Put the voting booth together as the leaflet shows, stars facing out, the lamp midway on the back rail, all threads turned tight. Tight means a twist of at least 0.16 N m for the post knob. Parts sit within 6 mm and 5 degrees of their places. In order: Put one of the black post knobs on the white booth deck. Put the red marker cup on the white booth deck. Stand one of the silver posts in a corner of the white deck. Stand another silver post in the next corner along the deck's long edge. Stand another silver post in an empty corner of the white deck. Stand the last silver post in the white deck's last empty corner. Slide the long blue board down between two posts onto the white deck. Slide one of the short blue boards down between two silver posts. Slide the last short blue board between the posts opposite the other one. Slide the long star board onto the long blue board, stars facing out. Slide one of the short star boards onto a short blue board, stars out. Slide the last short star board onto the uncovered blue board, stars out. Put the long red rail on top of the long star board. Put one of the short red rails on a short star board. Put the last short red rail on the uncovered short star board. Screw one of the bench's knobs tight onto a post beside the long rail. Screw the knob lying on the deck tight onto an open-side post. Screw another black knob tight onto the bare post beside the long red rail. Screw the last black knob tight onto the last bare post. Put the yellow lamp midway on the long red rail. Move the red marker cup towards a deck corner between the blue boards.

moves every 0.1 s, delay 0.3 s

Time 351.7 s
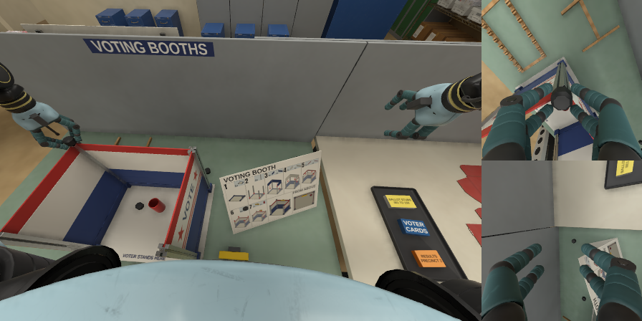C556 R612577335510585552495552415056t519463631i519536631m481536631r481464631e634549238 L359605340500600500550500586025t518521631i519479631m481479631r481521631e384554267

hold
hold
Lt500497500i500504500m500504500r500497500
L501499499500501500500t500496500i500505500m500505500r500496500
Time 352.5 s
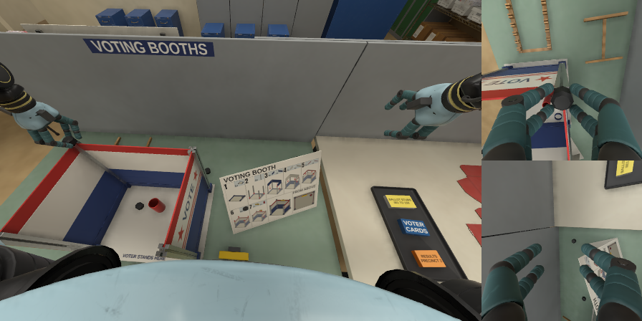C556 R612577335510585552495552415056t519463631i519536631m481536631r481464631e634549238 L360605340500600499515501599020t518518631i519482631m481482631r481519631e384554267

Lt500501500i500501500m500501500r500496500
L500499499500505500500t500498499i500504498m500504498r500498499
L500499499500521500500t500493497i500512495m500511495r500491496
Re500501501 L501499499500540500500t500488495i500518492m500517492r500485493e500497501
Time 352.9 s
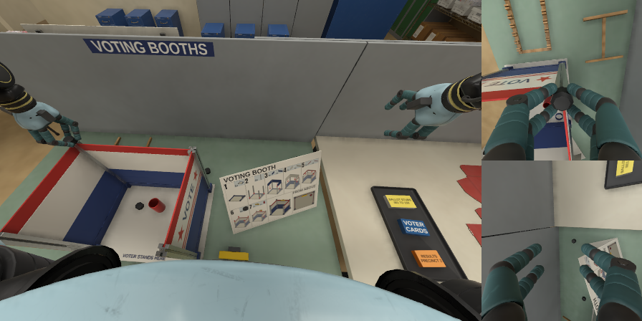C556 R612577335510585552495552415056t519463631i519536631m481536631r481464631e634549238 L360605340500600499517501598013t519515631i519486632m481486631r481515631e384554268

L501499498500557500500t500491497i500514495m500513495r500487495
L501499498500565500500t500492497i500514494m500512495r500487495
L501498498500569500500t500491496i500515493m500513494r500485494
L501499498500570499500t499490496i500518492m500515493r500483493
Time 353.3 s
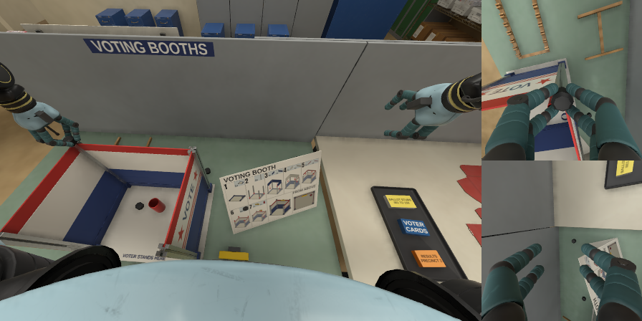C556 R612577335510585552495552415056t519463631i519536631m481536631r481464631e634549238 L360605340500600500535500594009t519513630i519488631m481489630r481514630e385554267

L500499499500571499500t499489495i500518491m500516492r500483492
L500499499500571499500t499490496m500515493
L501498499500571500500i500518491
L501498498500571500500
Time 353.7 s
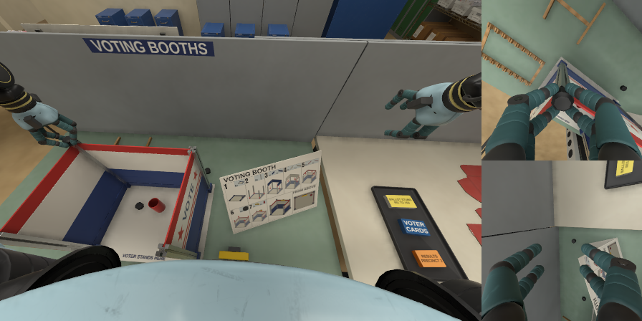C556 R612577335510585552495552415056t519463631i519536631m481536631r481464631e634549238 L360605340499600500584501554008t519512630i519488631m481490630r481513630e384553267

Re500500502 L501498498500571500500e500497501
L501498498500571499500
L501498499500571499500
L501499499500571499500
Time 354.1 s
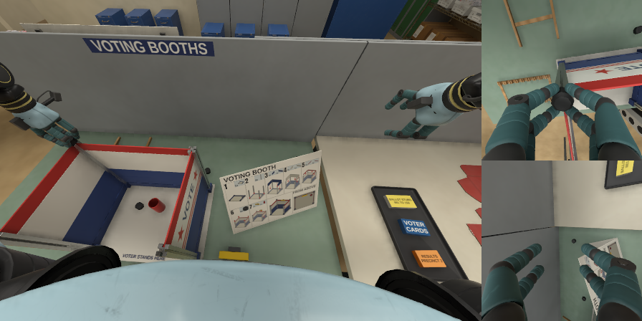C556 R612577335510585552495552415056t519463631i519536631m481536631r481464631e634549238 L360605340500600500598500479007t519512630i519489630m481490630r481513630e384554267

L501499499500571500500
L501499498500570500500
L501498498500570500500
L501499498500571500500
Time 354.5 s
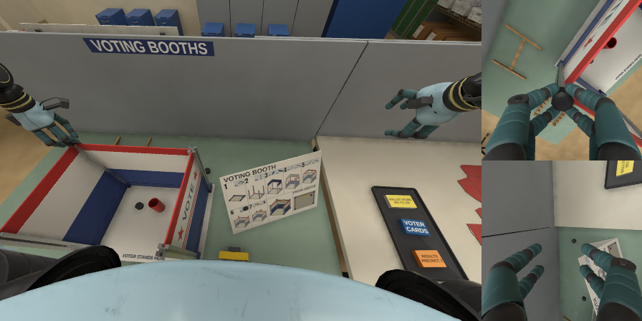C556 R612577335510585552495552415056t519463631i519536631m481536631r481464631e634549238 L360605340500600500545500411007t519512630i519489630m481490630r481513630e384553267

L501499498500571500500
L501499499500571500500
L501498499499571500500e501498503
L500498499499571500500
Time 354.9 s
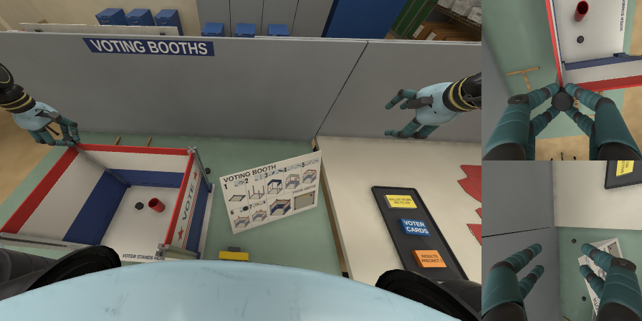C556 R612577335510585552495552415056t519463631i519536631m481536631r481464631e634549238 L360605340500600500479500402007t519512630i519489630m481490630r481513630e384553267

L500498499500571500500
L501499498500571500500
L501499498500571500500
L501499498500571500500
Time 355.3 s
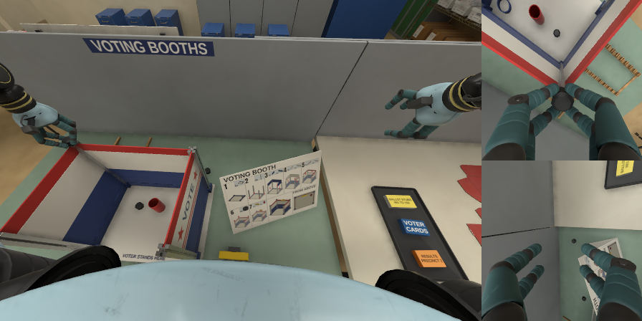C556 R612577335510585552495552415056t519463631i519536631m481536631r481464631e634549238 L360605340500600500411500454007t519512630i519489630m481490630r481513630e384553267

L501499499500571500500
L501499499500567500500
L501499499500549500500
hold
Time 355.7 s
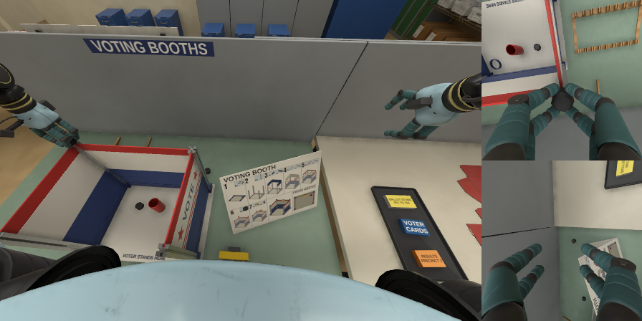C556 R612577335510585552495552415056t519463631i519536631m481536631r481464631e634549238 L360605340500600500405500531007t519512630i519489630m481490630r481512630e384554267

hold
Lt499494498i501512495m501509497r501489496
Li501512495m501508497r501489496
Li501512495m501509497r501489496
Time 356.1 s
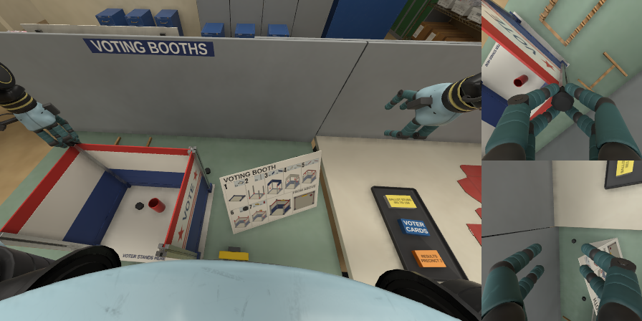C556 R612577335510585552495552415056t519463631i519536631m481536631r481464631e634549238 L360605340500600499437501578007t519512630i519489630m481490630r481512630e384554267

Lt499497499i501507498m501505498r501494498
L500499499501500500500t500499500i500501500m500501500r500499500
Lt500502500i500498500m500498500r500502500
L500499498t500504499i500497499m500496499r500504499
L500499498500489500500t500506500i500494500m500492500r500506500
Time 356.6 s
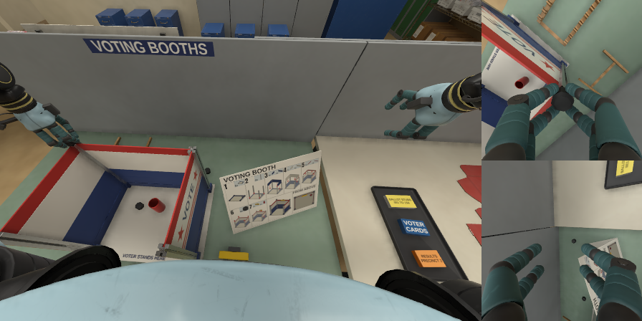C556 R612577335510585552495552415056t519463631i519536631m481536631r481464631e634549238 L360605340500600500441500581009t519513630i519488631m481489630r481513630e384554268

Re500501501 L500499498500468500500t499507500i500493499m500490500r500507500e500496500
L500499499500448500500t499507501i500494500m500493501r500507501
L500499499500435500500t499502501i500497500r500502501
L501499499500431500500
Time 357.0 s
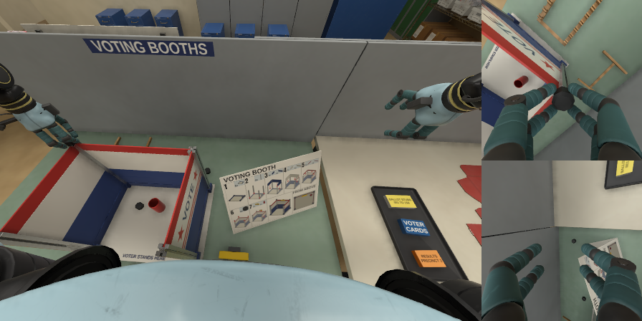C556 R612577335510585552495552415056t519463631i519536631m481536631r481464631e634549238 L360605340500600500437500577018t519518630i519483631m481484630r481518630e384554267

L501499499500430500500
L501499499500430500500
L500499498500429500500
L500499498500429500500
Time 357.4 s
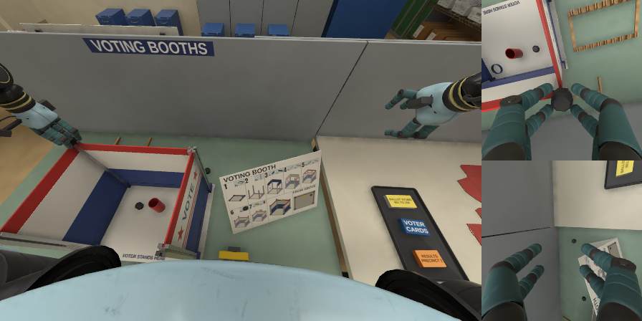C556 R612577335510585552495552415056t519463631i519536631m481536631r481464631e634549238 L359605340500600500402500520026t518521631i519479631m481479631r481521631e384553267

L500499499500429500500
L501499499500429500500
L501499499500429500500e500498500
L501499499501430500500
